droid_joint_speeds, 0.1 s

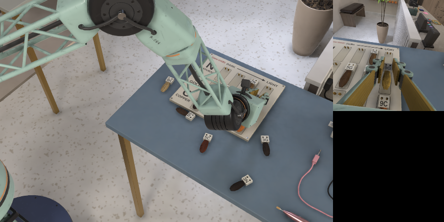R joints -41 62 94 -66 -43 26, 651 826 68, 0 83 -56, 100 0 0, 24. Torso joints 227. Camera 914 -45 1082, -38 49 -78, 81 58 -3

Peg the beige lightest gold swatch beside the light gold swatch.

[-0.01, 0.05, -0.02, 0.04, -0.01, -0.04, 1.00, 0.000]
